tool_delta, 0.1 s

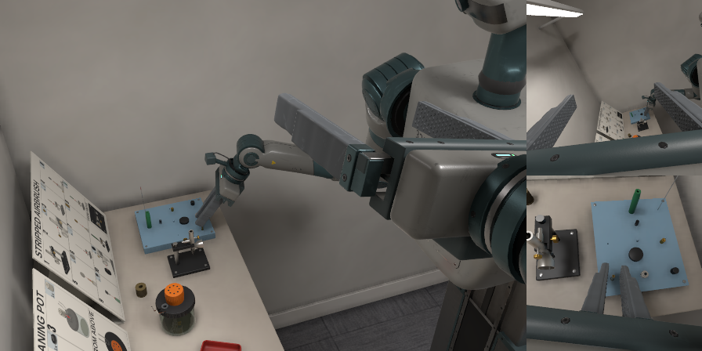R -174 1016 1201, -55 84 -5, -8 0 100, 19. L 83 236 412, -39 16 91, 91 24 34, 128. Base. Camera 1078, 0 59 81, 100 0 0

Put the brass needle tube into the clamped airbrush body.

R496500508500500500500 L500500500500500500500 B500500500
